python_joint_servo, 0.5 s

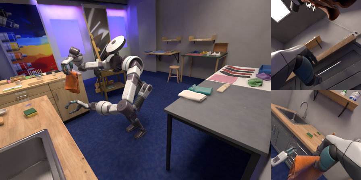R joints 115 56 -45 126 72 -88 42, 666 -178 1102, 18 7 -98, 92 35 19, 3, tips 15 39 153, 31 60 154, 7 65 155. L joints 89 33 -91 107 -63 -85 104, 792 9 801, 98 2 -21, -21 0 -98, 52, tips 21 -22 154, 30 -94 155, 6 -94 154. Torso joints 281. Base. Camera 935 1226 1407, -57 -71 -41, -75 65 -8
right.servo_j([2.000, 0.981, -0.785, 2.205, 1.251, -1.536, 0.731])
right.gripper.move(0.003)
right.move_thumb(0.015, 0.039, 0.153)
right.move_index(0.031, 0.060, 0.154)
right.move_middle(0.007, 0.065, 0.155)
left.servo_j([1.556, 0.575, -1.591, 1.874, -1.099, -1.477, 1.812])
left.gripper.move(0.052)
left.move_thumb(0.021, -0.022, 0.154)
left.move_index(0.030, -0.094, 0.155)
left.move_middle(0.006, -0.094, 0.154)
torso.move(0.281)
base.move(0.000, 0.000, 0.000)

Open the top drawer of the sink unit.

right.servo_j([1.998, 0.982, -0.786, 2.205, 1.250, -1.535, 0.732])
right.gripper.move(0.000)
right.move_thumb(0.025, 0.073, 0.142)
right.move_index(0.028, 0.041, 0.145)
right.move_middle(0.007, 0.053, 0.150)
left.servo_j([1.609, 0.517, -1.567, 1.681, -1.056, -1.375, 1.914])
left.gripper.move(0.053)
left.move_thumb(0.021, -0.022, 0.153)
torso.move(0.282)
